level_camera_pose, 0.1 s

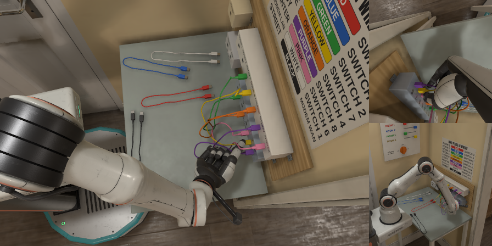R 166 808 196, 62 7 78, -12 99 1, 5, tips 22 47 176, 22 86 178, 8 62 106, -14 57 94, -31 56 84. Camera 920, -1 95 32, 100 1 0
R542702299562507578488599501005t500500500i500500500m500500500r500500500l500500500

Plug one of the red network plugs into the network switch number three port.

Rl501500500
